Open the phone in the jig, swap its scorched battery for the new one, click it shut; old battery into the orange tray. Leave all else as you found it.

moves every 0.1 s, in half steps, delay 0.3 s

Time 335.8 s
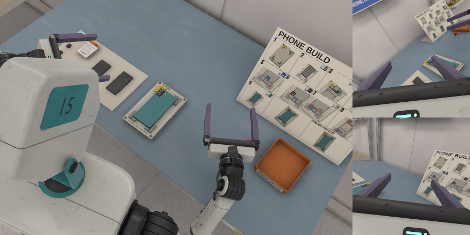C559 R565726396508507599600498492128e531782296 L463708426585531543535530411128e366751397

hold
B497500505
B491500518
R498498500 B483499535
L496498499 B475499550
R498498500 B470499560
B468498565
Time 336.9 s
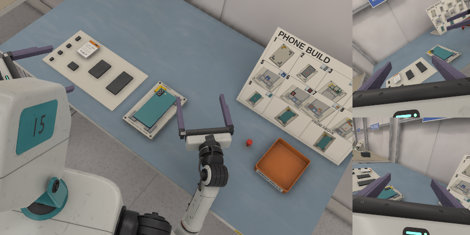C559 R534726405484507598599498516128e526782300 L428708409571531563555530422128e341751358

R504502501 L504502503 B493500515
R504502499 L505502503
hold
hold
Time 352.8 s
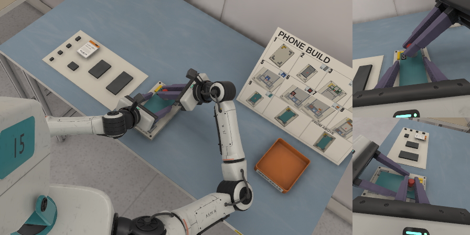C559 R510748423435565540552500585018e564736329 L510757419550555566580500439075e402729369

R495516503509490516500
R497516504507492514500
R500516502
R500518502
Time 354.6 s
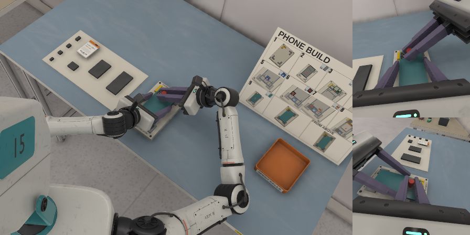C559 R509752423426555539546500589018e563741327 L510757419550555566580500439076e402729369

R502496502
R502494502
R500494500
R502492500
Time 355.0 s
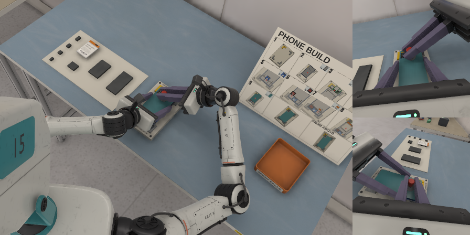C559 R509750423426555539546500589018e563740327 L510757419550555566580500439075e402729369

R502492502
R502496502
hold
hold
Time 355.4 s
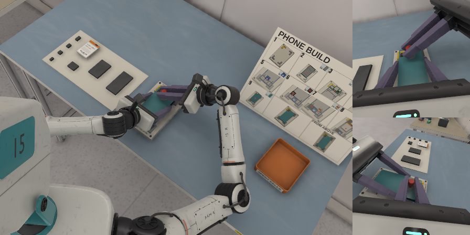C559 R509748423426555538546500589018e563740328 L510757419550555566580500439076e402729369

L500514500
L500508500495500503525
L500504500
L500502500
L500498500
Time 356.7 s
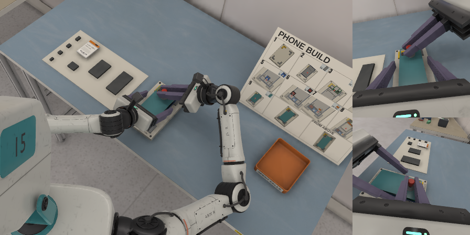C559 R509748424426555539546500589018e563739328 L506751414550557565579500439101e398726370

R435504546500500500500 L412464461495502505500
R425504554 L405470468495502505500
R423502555 L404472472495502505500e422484502
R423502553 L402472471494504507500e421478498
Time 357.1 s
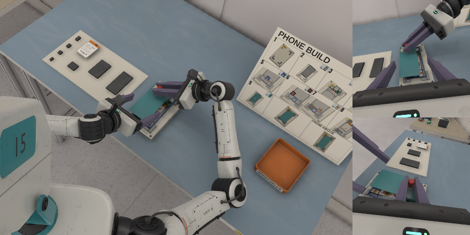C559 R501749429426555538546500589018e558740336 L492741403550559564579500438101e386723373

R423502553 L402472471492504507500e416482493
R426504552 L402474471493502505500
R435510546500500500500 L408474472495502505500
R461518529 L429480479495502505500
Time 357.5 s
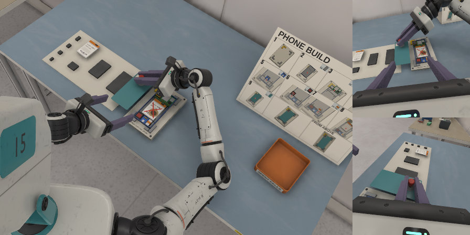C559 R484749441425555538545500589018e546739348 L471734396550562560577500436101e368719372

R485526511 L454488486
R500528502 L477494493497500504500
R500522500
R500516500
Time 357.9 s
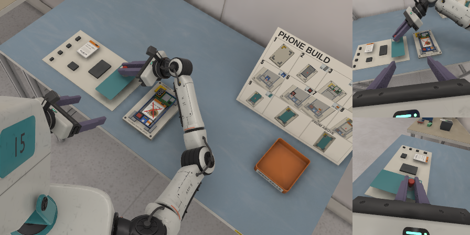C559 R473752449425555538545500589018e538738353 L454729391549566557576500435101e354717368

R500512498502500498500
R500510498507500497500
R500512498512500492500
R499514496521500488500e510526480
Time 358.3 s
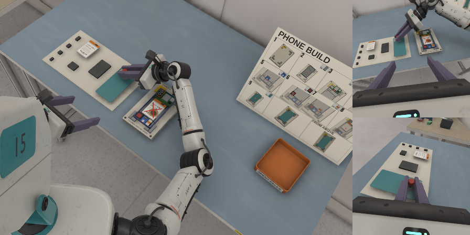C559 R473756449425554538545500589018e538740352 L452728390548567557576500435101e354717368

R497514493528500483500
R497514493533498480500
R498514491531498480500
R499508494519498488500
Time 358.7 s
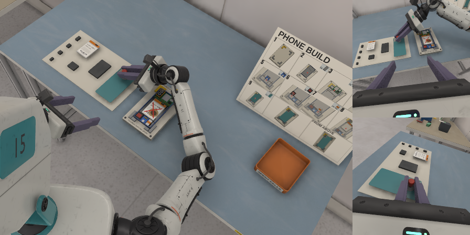C559 R472756448429553546546486588018e541744348 L452728390548567557576500435101e354717368

R500500498503498495500
R502492500491500502500
R502482502484500507500
R501476504477500512500
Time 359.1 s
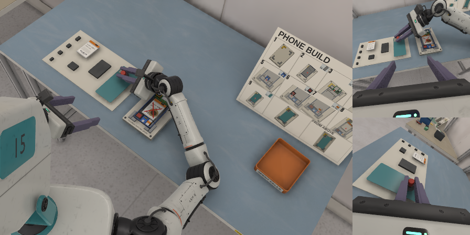C559 R472755447434551555543465583018e544746345 L452728390548567557576500435101e354717368

R503476505473500513500
R502486502482500508500
hold
hold
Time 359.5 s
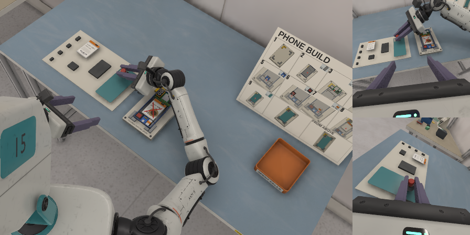C559 R472751448430554548544480587018e541741350 L452728390548567557576500435101e354717368

hold
R500500500500500502500
hold
R502490500
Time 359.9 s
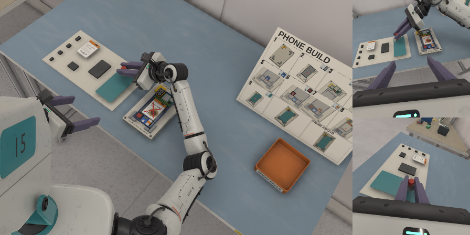C559 R472750448429554545545486588018e541740351 L452728390548567557576500435101e354717368

R502474498
R516470483498508500500
R536482454495520503500
R553496433494528507500
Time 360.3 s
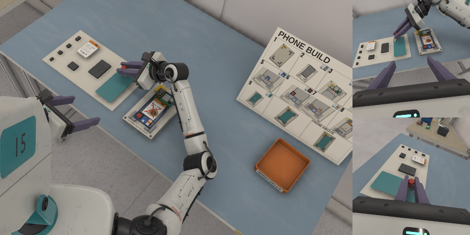C559 R473748448429554545545486588018e541739351 L452728390548567557576500435101e354717368

R561502425494532507500
R564506421492532507500e568514408
R564508419492532507500 L498500500
R564508421492534507500
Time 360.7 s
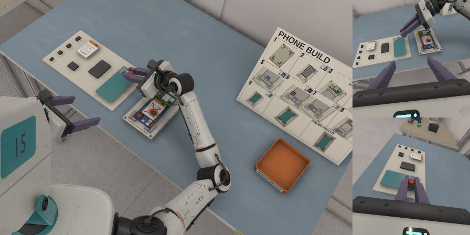C559 R483746436437553557562491578018e555743337 L452728390548567556576500435101e354717368

R561508423491534506500
R548514438493526505500
R528524465495514503500
R513530488
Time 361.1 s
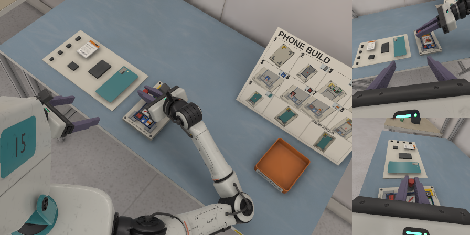C559 R497747418451554568580498559018e569741315 L452728390548567556576500435101e354717368

R505528497
R500524498
R500518500
R500514502
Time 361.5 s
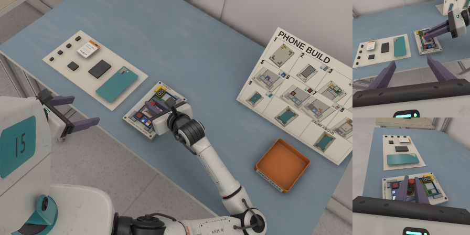C559 R501753413454555570584500554018e572739307 L452729390548567557576500435101e354717368

hold
R502512500
R502506500
R502498500
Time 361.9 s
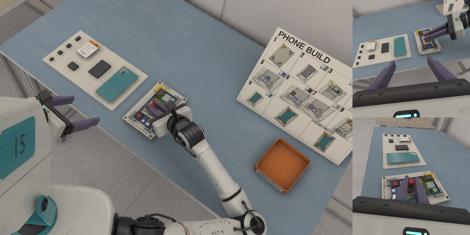C559 R501754413454554571584500555018e572739306 L452728390548567557576500435101e354717368

R500490500
R500478500
R500468500
R500468500
R500472500
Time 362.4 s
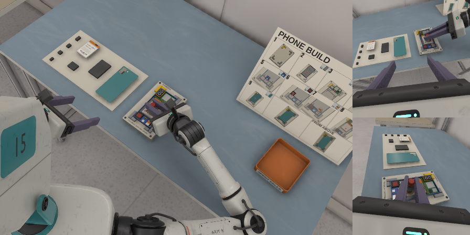C559 R501751413454555570584500554018e572739308 L452729390548567557576500435101e354717368

R500482500
R500490500
hold
hold
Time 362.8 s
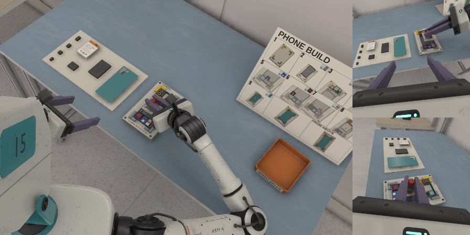C559 R501746413454555570584500554018e572737310 L452728390548567557576500435101e354717368

hold
hold
hold
R498500500
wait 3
R517494497
R538488496
R565482493500502500500
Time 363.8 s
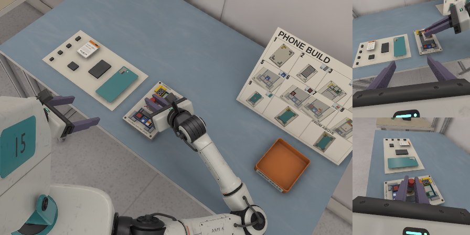C559 R501745413454555570584500554018e572737310 L452728390548567557576500435101e354717368

R586478491
R592474489500504500500e525434438
R592474489e513464450
R591478486500506500500e500512461
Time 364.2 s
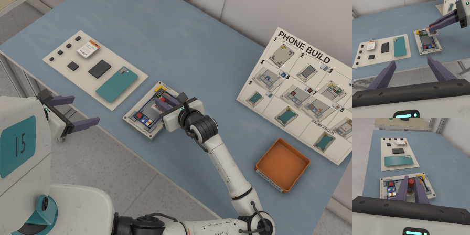C559 R514742412455555570584500554018e577728301 L452728390548567557576500435101e354717368

R594484481500508500500
R598490473500512498500
R597496467500516500500
R596502463498522500500
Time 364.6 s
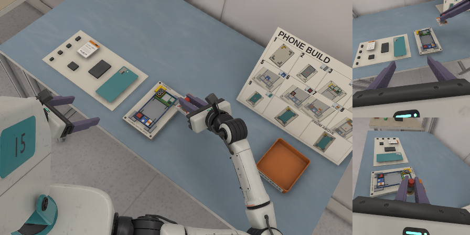C559 R534737409458554572586500550018e578728292 L452729390548567557576500435101e354717368

R595508459498524500500
R592512452498526500500
R593516448498528500500
R593518446498530500500
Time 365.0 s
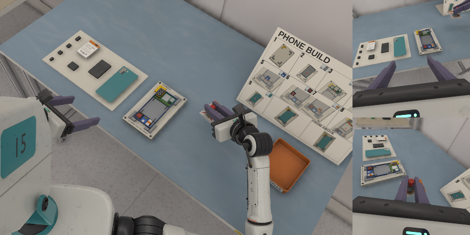C559 R555736401468554578593500538018e573741285 L452728390548567557576500435101e354717368

R593518446498532500500
R591518446498532500500
R591518446498530500500
R594520444500530500500
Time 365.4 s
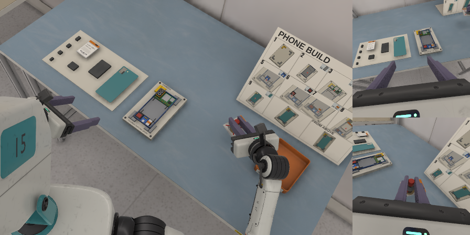C559 R575739389486554583599500517018e567750278 L452728390548567556576500435101e354717368

R594518444500530500500
R589516445498530500500
R585516446498528500500
R568514457500522500500
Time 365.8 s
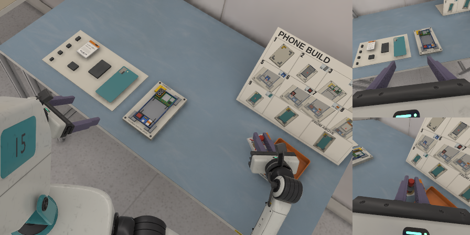C559 R596743377504554584600500495018e562755272 L452728390548567557576500435101e354717368

R547508471500516500500
R523504486
hold
hold
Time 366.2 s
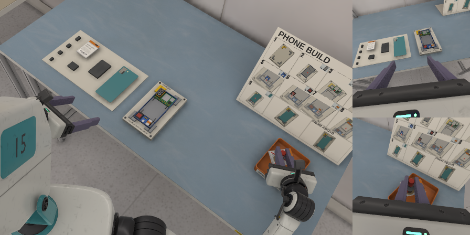C559 R610745368518554582598500479018e560756269 L452728390548567557576500435101e354717368

hold
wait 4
R498512498
R499526496
R499538496
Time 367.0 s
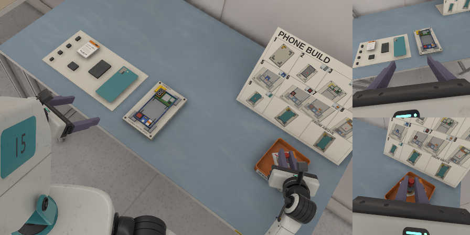C559 R611745367519555582598500478018e560756269 L452728390548567557576500435101e354717368

R500540498
R500536500
R500528500
R500520500
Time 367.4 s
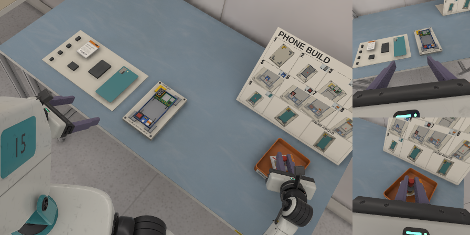C559 R611753367518555582598500478018e556760268 L452728390548567557576500435101e354717368

R500514500
R498510500497502493500
R498508500495500485500
R496510501493500476500
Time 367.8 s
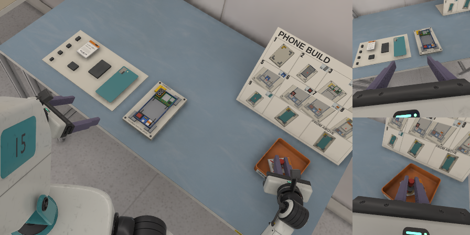C559 R611757367519554582598500478018e554762267 L452728390548567557576500435101e354717368

R494510501491500467500
R494512501489500465500
R494514501489498467500
R498510502490498480500
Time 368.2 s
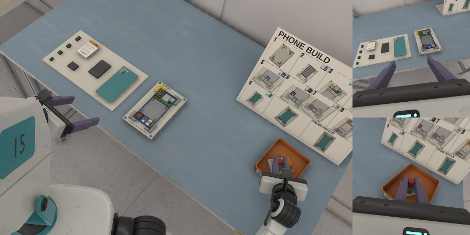C559 R610756367529552580596482477018e551763265 L451728390548567557576500435101e354717368

R500496500
R502488500500500508500
R504478501503500515500
R504474499505500524500
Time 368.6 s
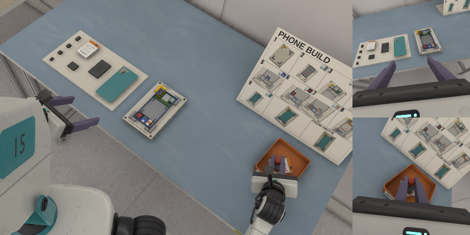C559 R609756367537551577592466479018e550763263 L452729390548567557576500435101e354717368

R505478497508500530500
R504488499506500522500
hold
hold
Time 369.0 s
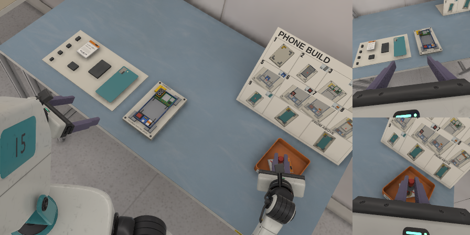C559 R610752367528554580596483478018e554761266 L452728390548567557576500435101e354717368

hold
R496482501500494500500
R491466506500484500500
R470464528498474502500
R446472552499468504500
